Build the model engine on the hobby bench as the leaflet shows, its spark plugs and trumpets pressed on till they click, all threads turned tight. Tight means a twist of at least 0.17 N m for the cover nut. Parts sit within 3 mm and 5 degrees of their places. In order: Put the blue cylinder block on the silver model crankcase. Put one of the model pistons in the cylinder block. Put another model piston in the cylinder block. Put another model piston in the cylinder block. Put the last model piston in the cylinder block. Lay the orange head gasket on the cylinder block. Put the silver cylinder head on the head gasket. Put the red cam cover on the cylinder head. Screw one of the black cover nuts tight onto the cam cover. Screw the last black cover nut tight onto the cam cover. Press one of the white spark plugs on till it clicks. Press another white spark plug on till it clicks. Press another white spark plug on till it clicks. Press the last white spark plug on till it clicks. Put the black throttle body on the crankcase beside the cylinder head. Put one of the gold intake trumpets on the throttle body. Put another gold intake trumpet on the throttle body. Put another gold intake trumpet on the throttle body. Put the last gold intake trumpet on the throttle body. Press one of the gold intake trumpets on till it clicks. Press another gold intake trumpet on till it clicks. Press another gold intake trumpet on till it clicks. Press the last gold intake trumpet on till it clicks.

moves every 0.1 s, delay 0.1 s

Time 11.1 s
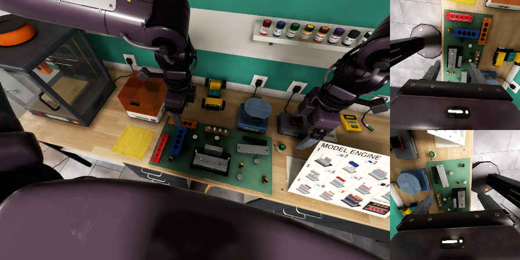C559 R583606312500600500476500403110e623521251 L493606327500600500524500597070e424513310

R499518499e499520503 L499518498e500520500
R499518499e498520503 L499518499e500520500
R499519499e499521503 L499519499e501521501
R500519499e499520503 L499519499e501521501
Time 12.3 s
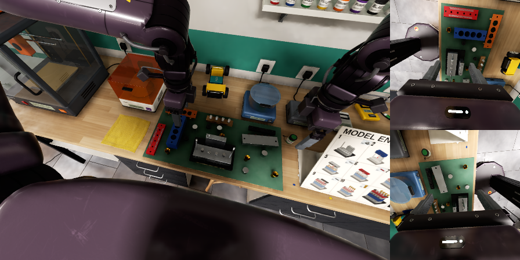C559 R583606312500600500476500403110e623521252 L493606327500600500524500597070e424513310

R499518499e499520503 L499518499e501520500
R499519499e499520503 L500519499e501520500
R499519499e499520502 L500520499e501521501
R499520499e499520503 L499520499e501521501
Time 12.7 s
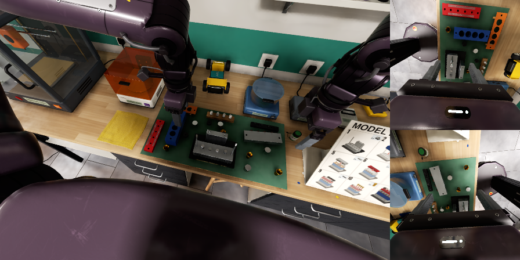C559 R583606312500600500476500403110e623521252 L493606327500600500524500597070e424513311

R499519499e499520503 L499519499e501520501
R500519499e499519502 L499519499e501520501
R500519499e499519502 L499519499e501520500
R499518499e499520502 L500518499e501520500
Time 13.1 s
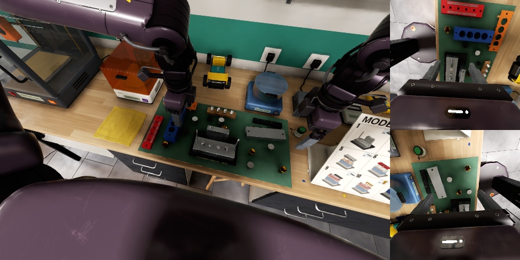C559 R583606312500600500476500403110e623521252 L493606327500600500524500597070e424513310

R499515499e499519502 L500515499e500519499
R499511499e498516501 L499511499e500516499
R499506499e499509502 L499507499e500510500
R499502499 Le501504501
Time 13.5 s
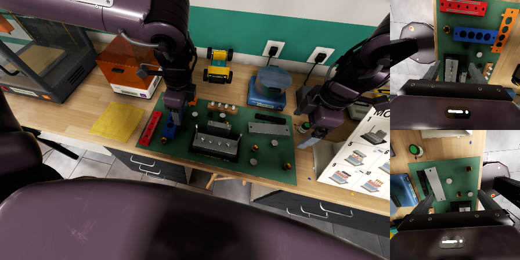C559 R583604312500600500476500403110e623520251 L493604327500600500524500597070e423512310

hold
hold
hold
L498501502500507500500
L496503507500516500500
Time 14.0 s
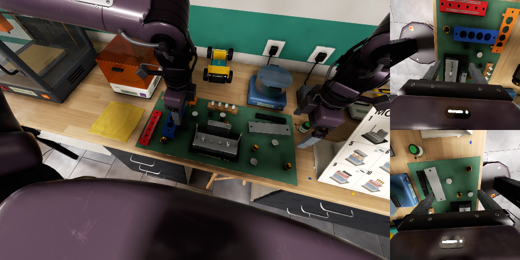C559 R583604312500600500476500403110e623520251 L492604327500600500528500596070e423512310

L492508513500527499500
L489515517500537499500e500502501
R499500499 L488523520500543500500e503502503
L488528521500545500500e503512508
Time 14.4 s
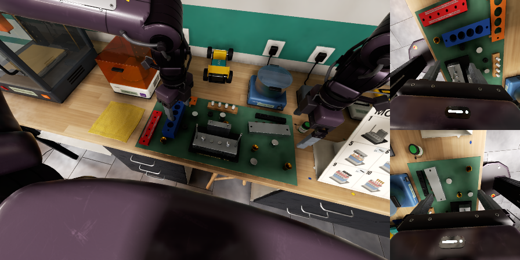C559 R583604312500600500476500403110e623520251 L489610335500600500572500570070e423513310

L488533521500545500500e501521512
L488535521501545500500e500527513
L488530520501544500500e498527511
L489523518500541499500e499522508
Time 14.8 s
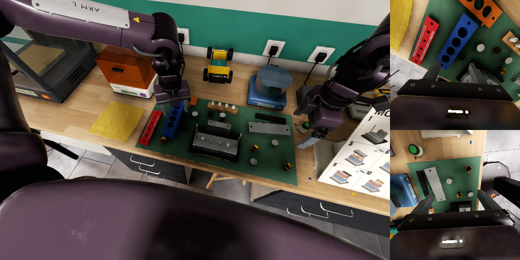C559 R583604312500600500476500403110e623520251 L484625344500600499600500509070e423524315

L492515514501531499500e500514505
L494510508501520500500e501512504
L497504503501510500500e502508503
Le501502501
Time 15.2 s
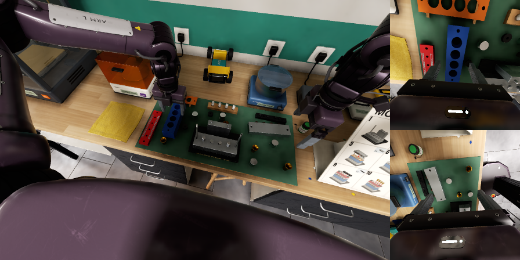C559 R583604312500600500476500403110e623520251 L481630348500600500597500476070e422528316

L500499499
L500499499500500500500
hold
L500501499
L500507499
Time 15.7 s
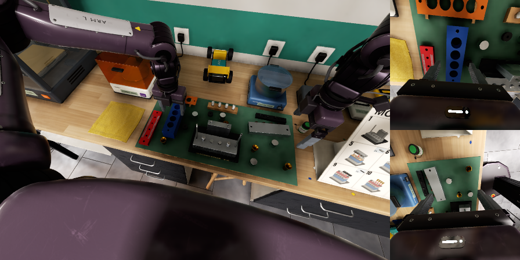C559 R583604312500600500476500403110e623520251 L481630349500600500597500475070e422528316

L499513500
L499518500
L500519500
L500516499
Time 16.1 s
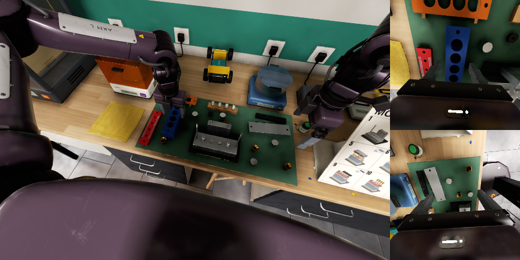C559 R583604312500600500476500403110e623520251 L481637349500600500597500476070e423532318

L500511499
L499506499
L499503499
L500501499500499500500
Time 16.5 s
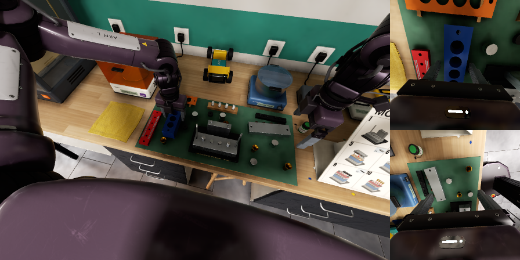C559 R583604312500600500476500403110e623520251 L481641349500600500597500476070e424534319

hold
hold
L499499499500500500470
hold
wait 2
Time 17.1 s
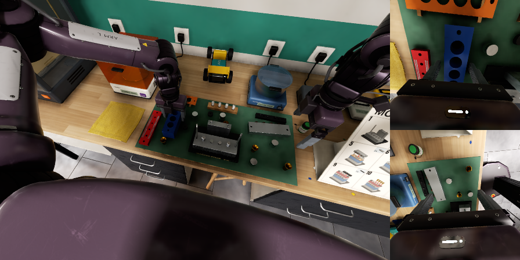C559 R583604312500600500476500403110e623520251 L481641349500600500597500476065e424534319

hold
hold
hold
hold
L500491499
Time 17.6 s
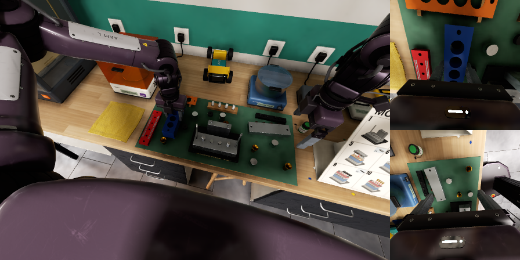C559 R583604312500600500476500403110e623520251 L481641349500600500597500476050e424534319

L500481499
L500468499
L500458499
L500454499
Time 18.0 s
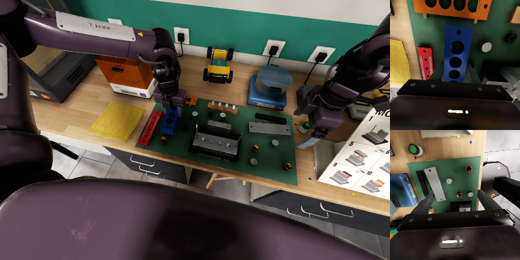C559 R583604312500600500476500403110e623520251 L481629349500600500597500476050e421529316

L501454498500498500500e499479492
L508454493500491500500e503479493
L517455486500482500500e510477494
L528461477500471500500e519474495
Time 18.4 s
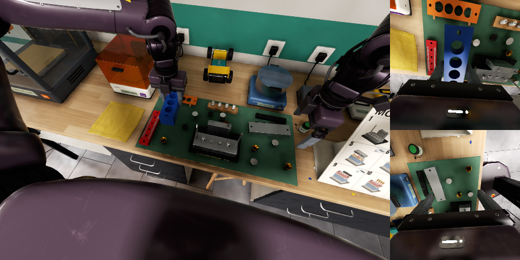C559 R583604312500600500476500403110e623520251 L485609346500600500600500491050e422519312

L536469471500462500500e525475497
L540482468500458500500e530479499
L540493468500457500500e532489504
L539498469500457500500e532499508
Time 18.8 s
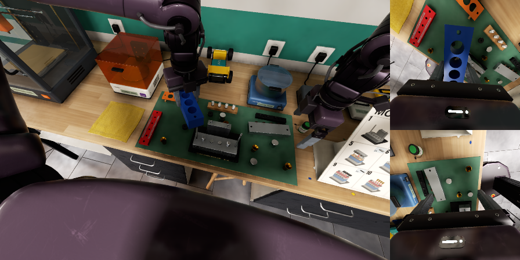C559 R583604312500600500476500403110e623520251 L502601333500600500587500549050e433510312

L539499469499457500500e534496505
L538499469500458499500e535497503
L535498471500461500500e532502504
L526498477500470499500e525504503
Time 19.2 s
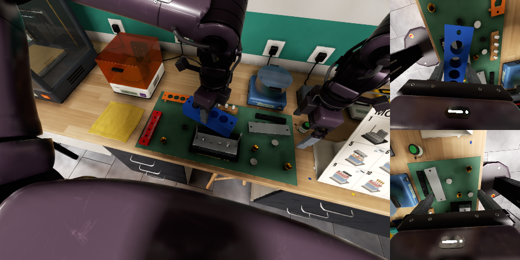C559 R583604312500600500476500403110e623520251 L519601320500600500541500591050e447510314

L515499486500481499500e516500500
L506503494500491499500e510497498
L500506498e506497498
R499499499 Le503499499
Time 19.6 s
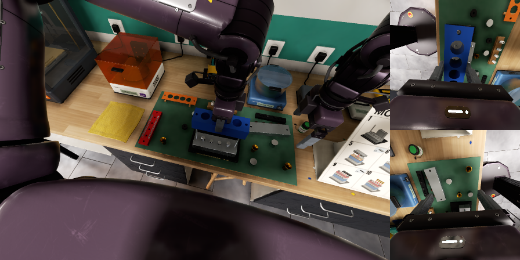C559 R583604312500600500476500403110e623520251 L523602317500600500524500597050e452509313

L499500499500500500500
hold
hold
hold
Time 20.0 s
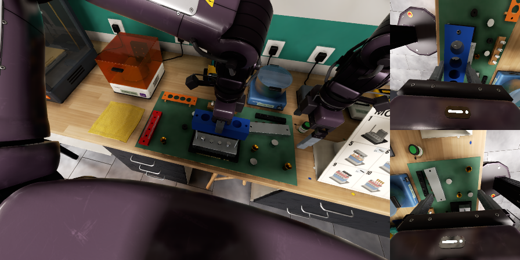C559 R583604312500600500476500403110e623520251 L523603317500600500524500597050e452509313

hold
L498498500
hold
L498499500
L498499499
hold
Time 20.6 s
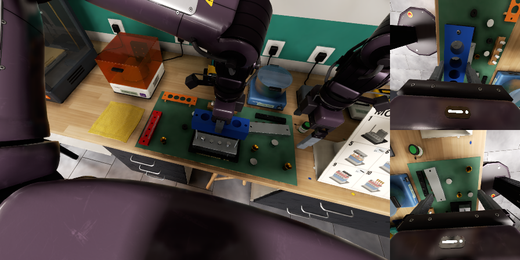C559 R583604312500600500476500403110e623520251 L523603317500600500524500597050e451509313

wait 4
L500500499
L500502500499500499500
L500503500
L499503499
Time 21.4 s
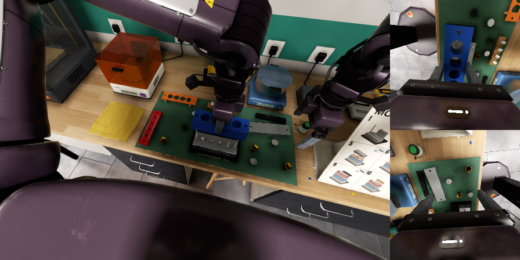C559 R583604312500600500476500403110e623520251 L523604317501600499524501597050e451510314

L499503499
L499503499
L499502499
L499501499
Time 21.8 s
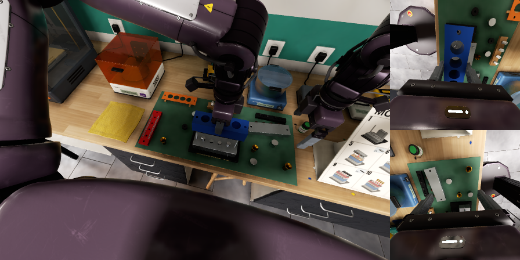C559 R583604312500600500476500403110e623520251 L523606317501600499524501597050e452511315

hold
L498499499
hold
hold
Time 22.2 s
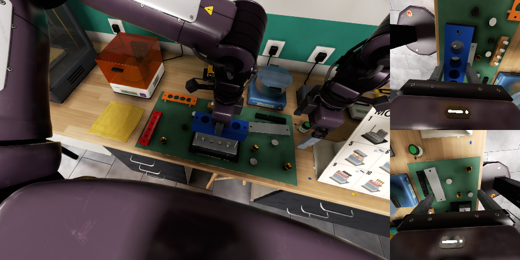C559 R583604312500600500476500403110e623520251 L523606317501600499524501597050e452511315

L499509499
L499519499
L499525499
L499527499e509511505
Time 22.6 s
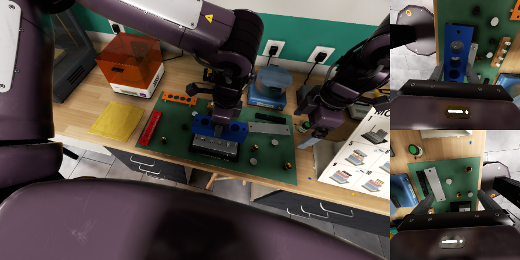C559 R583604312500600500476500403110e623520251 L523612317501600499524501597050e453515317

L499527499
L499526499
L499525499
L499521499
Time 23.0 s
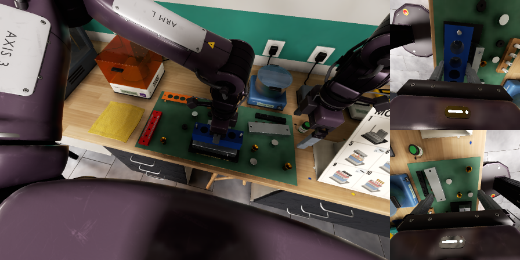C559 R583604312500600500476500403110e623520251 L523624317501600499524501597050e457521319

L499513499
L499505499
hold
hold
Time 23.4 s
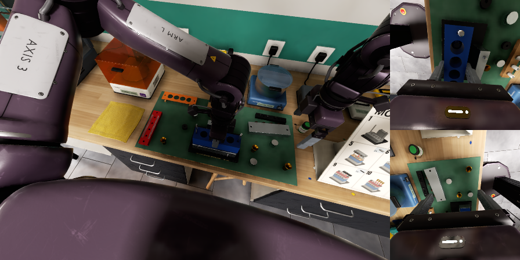C559 R583604312500600500476500403110e623520251 L523630317500600500524500597050e458523320

hold
L499501499500500499512
hold
hold
hold
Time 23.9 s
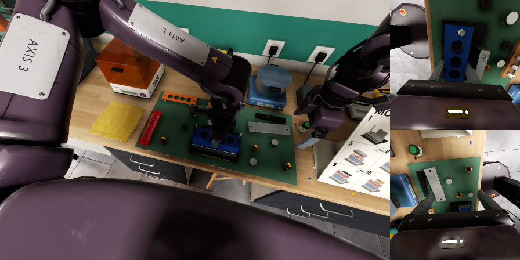C559 R583604312500600500476500403110e622520251 L523630317499600500524500597050e459523320

hold
hold
L499494500
L499486500
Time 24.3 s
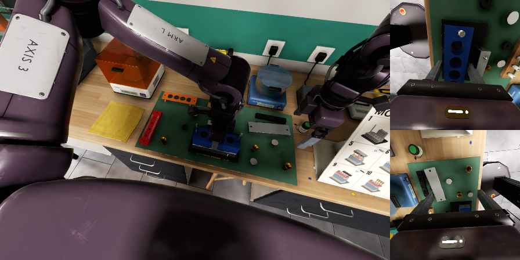C559 R583604312500600500476500403110e623520251 L523629317501600500524500597062e458523320

L499480499
L499478498
L496483503500500500478
L493492511e494494498
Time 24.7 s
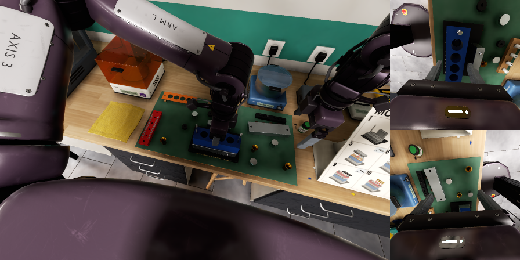C559 R583604312500600500476500403110e623520251 L523621317501600500524500597062e455519319

L488499522e491497499
L481500534
L476502543
L474505547
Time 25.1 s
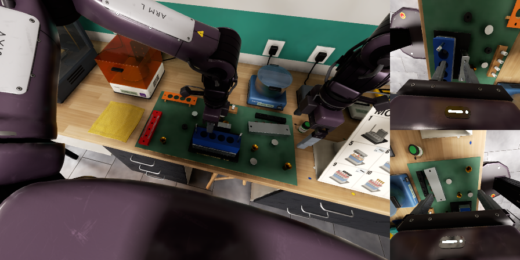C559 R583604312500600500476500403110e622520251 L516621332501600500524500597040e449518318

L474514547
L475525546
L479529538e499525509
L485523526501500501500e500524508
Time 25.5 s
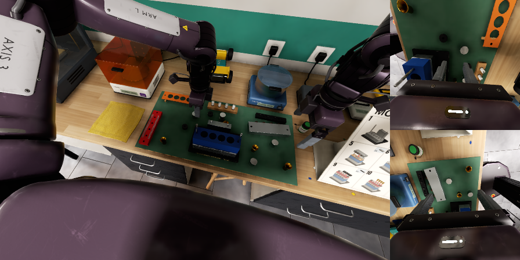C559 R583604312500600500476500403110e623520251 L505630351501600499524501597040e446525321

L491514514e500516505
Le502509503
hold
hold
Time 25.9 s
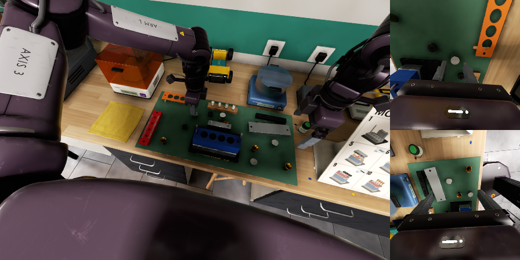C559 R583604312500600500476500403110e623520251 L503634355500600500525500597040e445530322

hold
hold
hold
L500500499
hold
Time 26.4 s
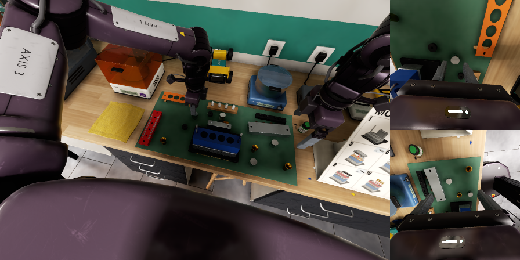C559 R583604312500600500476500403110e623520251 L504635355500600500524500597040e445530322

hold
hold
L499504499
L499510499
L498514499
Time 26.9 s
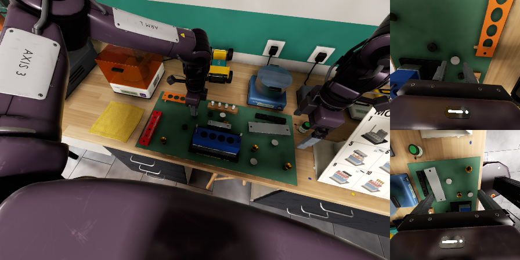C559 R583604312500600500476500403110e623520251 L504637355500600500524500597040e446531323

L498514500
L499512499
L500508499
L499505499
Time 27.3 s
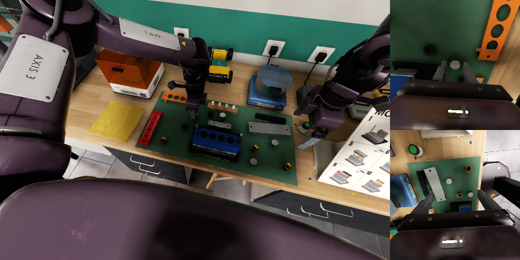C559 R583604312500600500476500403110e623520251 L503642355500600500524500597040e447534323

hold
L499500499
L499499499500500499476
hold
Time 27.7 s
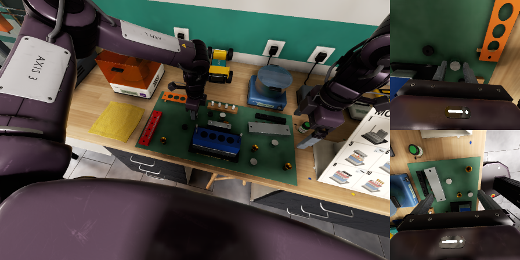C559 R583604312500600500476500403110e623520251 L503643355500600500524500597040e446535323

L499499500500500500500
hold
hold
hold
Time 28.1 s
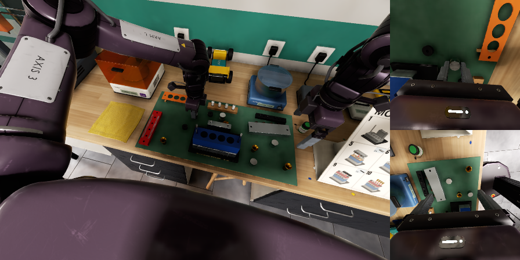C559 R583604312500600500476500403110e623520251 L503643355500600500524500597025e446535323

hold
hold
L499491499
L499481498
L500467497
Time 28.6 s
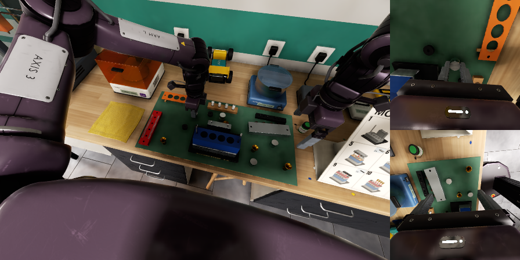C559 R583604312500600500476500403110e623520251 L503639355500600500524500597024e445533323

L500458493
L504454482
L507455468
L509454456
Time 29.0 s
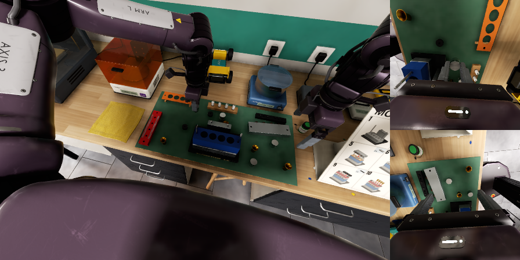C559 R583604312500600500476500403110e623520251 L505620347501600500524500597024e441523320

L511456449e496476489
L511465448e502475488
L511476451e506477489
L508493463e508489495
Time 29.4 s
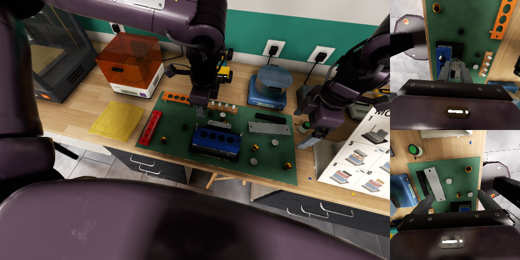C559 R583604312500600500476500403110e623520251 L510604326500600501524499597024e440512315

L505510476
L502524489
L500532496
L499528499
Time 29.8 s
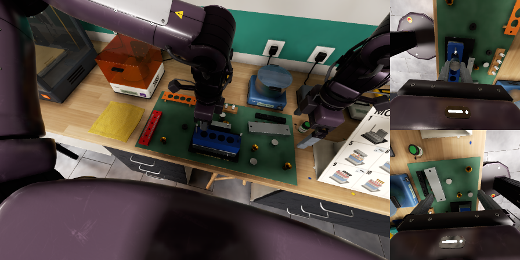C559 R583604312500600500476500403110e623520251 L512613320500600500524500597024e443516317

L499519499
L499508499
L499502499
hold
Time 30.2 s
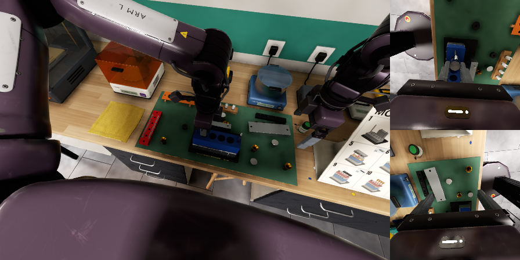C559 R583604312500600500476500403110e623520251 L512619320500600500524500597024e444519318

hold
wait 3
L499501499
L499502498
L499503499
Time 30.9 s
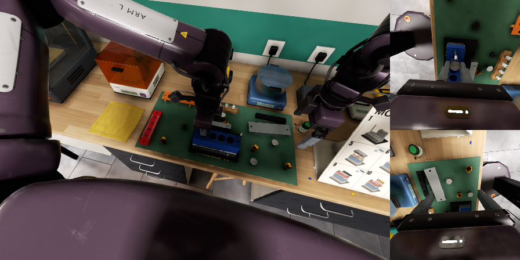C559 R583604312500600500476500403110e623520251 L512619320500600500524500597024e444519319

L499504499
L499505499
L499505499
L499506499
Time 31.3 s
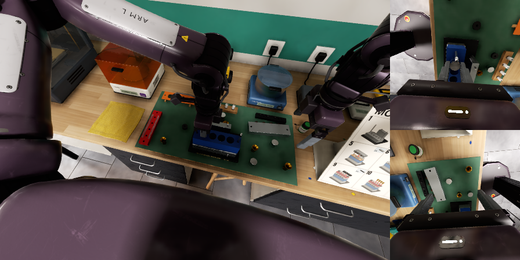C559 R583604312500600500476500403110e623520251 L512621319500600500524500597024e444520319

L499508499
L499507499
L500505499e505499500
Le503499500
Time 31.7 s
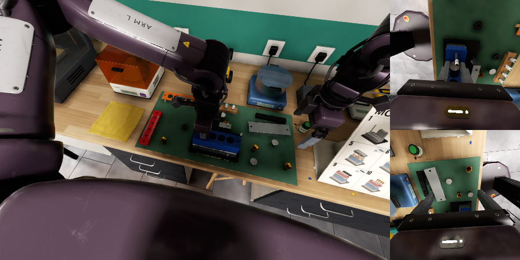C559 R583604312500600500476500403110e623520251 L512624319500600500524500597024e446521320

hold
hold
L499499500500500500510
L499499500500500500508
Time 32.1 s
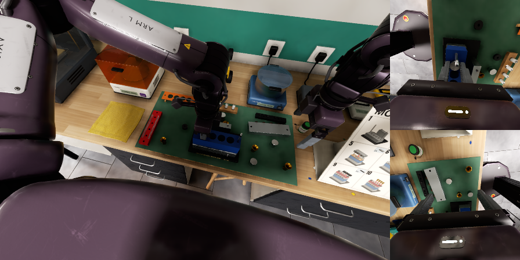C559 R583604312500600500476500403110e623520251 L512625320500600500524500597024e446521320

hold
hold
L499498499
L499491499
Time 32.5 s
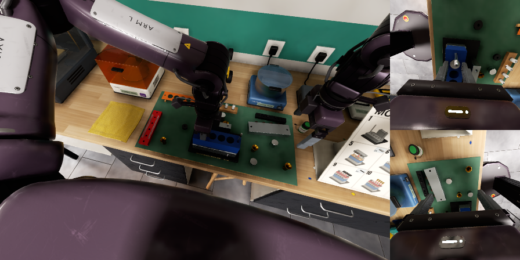C559 R583604312500600500476500403110e623520251 L512625320500600500524500597032e446521320

L499481499
L498469499
L497462501500500500534
R499495499 L491467509e487483490
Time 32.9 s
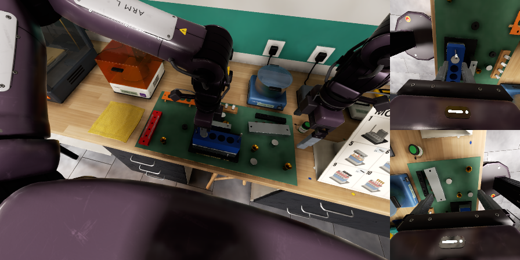C559 R583604312500600500476500403110e623520251 L512612320500600500524500597032e442516317

R498492500500501500460e495491502 L483478518
R493494504500501500460e491487506 L474489528
R487497509500502500460e486486513 L466497536
R478499518500503500500e481489524 L462500540
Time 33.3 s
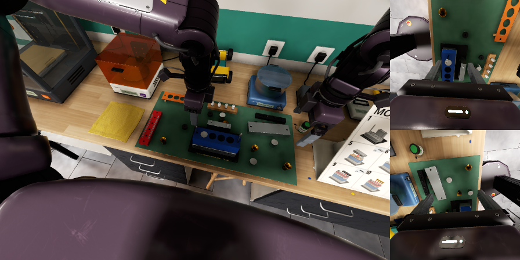C559 R581602314500600500475500403110e619516253 L501607332500600500525500597066e433513314

R469499525500505500500e475493534 L463500541
R463500530500506500460e470496539 L464500541
R460501532500506500460 L464499540
R460506532500506500470 L465499539501499500500
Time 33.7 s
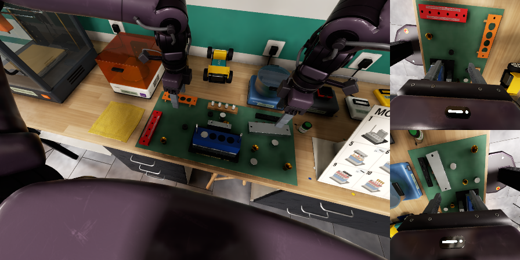C559 R566602327500600499467499406066e607513268 L486607350500600499524501597066e425514312

R460514532501506500500 L468499535
R460525532501506500500 L476499526
R461534532501506500500e458522537 L485499516
R462538532501506500500 L493499507
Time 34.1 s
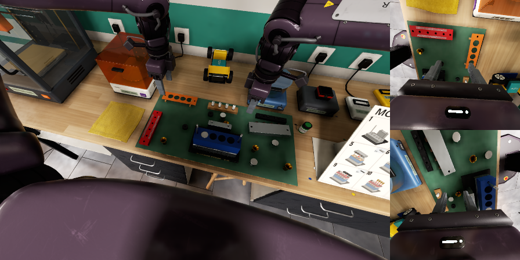C559 R548613341500600499458499409040e591520284 L475607362500600500524500597066e423516311

R464539530501506501500
R472539523501505501500
R482536516501503500500
R491527508
